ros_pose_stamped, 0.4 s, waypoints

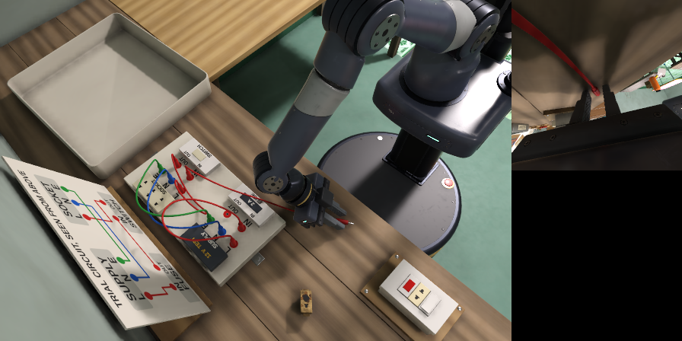R 469 46 16, -36 61 -70, -86 -51 0, 23. Camera 827 196 853, -33 -39 -86, -70 71 -6
pose: {position: {x: 0.4694, y: 0.0464, z: 0.0155}, orientation: {x: -0.803, y: 0.455, z: 0.334, w: 0.190}}
gripper: {position: 0.0235}

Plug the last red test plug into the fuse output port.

pose: {position: {x: 0.4693, y: 0.0467, z: 0.0137}, orientation: {x: -0.803, y: 0.456, z: 0.333, w: 0.190}}
gripper: {position: 0.0005}
